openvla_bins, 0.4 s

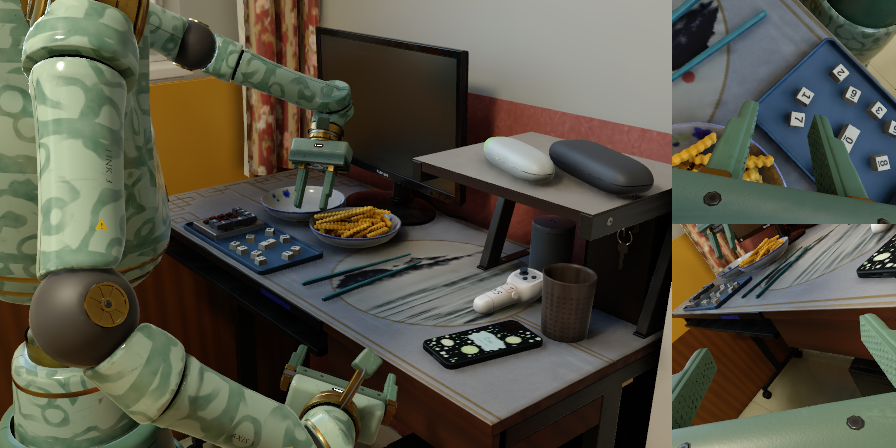R 12 189 1018, 14 -25 96, 95 30 -5, 110. L -47 -41 1486, -19 95 -26, -95 -11 30, 39. Base. Camera 579, -1 -94 -35

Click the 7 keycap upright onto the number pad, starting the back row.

128 128 128 128 128 128 255 108 162 131 164 122 115 59 128 128 128
